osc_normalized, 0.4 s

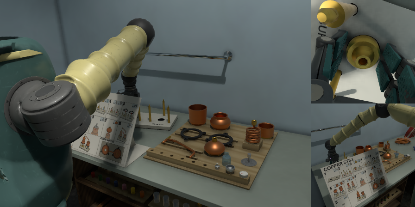R 812 232 804, 0 0 -100, 95 32 0, 57. Camera -267 -781 1397, 74 58 -34, 60 -80 -6

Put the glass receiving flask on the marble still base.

[-0.004, -0.001, 0.107, 0.000, 0.000, 0.000, -0.02]
